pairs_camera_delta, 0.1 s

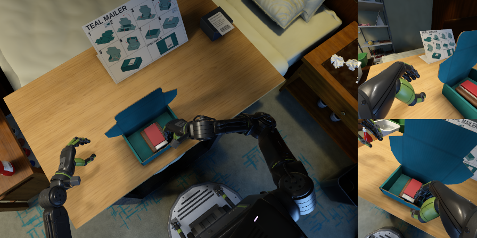R -30 87 1032, -17 60 78, -62 -68 39, 29, tips 15 25 124, 21 68 126, 4 69 125, -13 70 121, -28 72 110. L -342 115 993, 47 -18 87, 41 91 -3, 44, tips 15 -18 124, 21 -76 125, 4 -78 125, -13 -79 121, -27 -81 109. Base. Camera 1125, 1 -30 -95

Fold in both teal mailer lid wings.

R: position x=+1 y=+0 z=+0 rotation rx=-0.1 ry=-0.1 rz=+0.2 grip=+1 thumb thumb_x=+0 thumb_y=-1 thumb_z=+0 index index_x=+0 index_y=+0 index_z=+0 middle middle_x=+0 middle_y=+1 middle_z=+0 ring ring_x=+0 ring_y=+0 ring_z=+0 little little_x=+0 little_y=+0 little_z=+0 | L: position x=-1 y=-32 z=+17 rotation rx=+4.0 ry=+7.9 rz=-3.5 grip=+4 thumb thumb_x=+0 thumb_y=+2 thumb_z=+0 index index_x=+0 index_y=-2 index_z=+1 middle middle_x=+0 middle_y=+0 middle_z=+0 ring ring_x=+0 ring_y=-1 ring_z=+1 little little_x=+0 little_y=+1 little_z=+0 | base forward=+0 left=+0 turn_left=+0.0
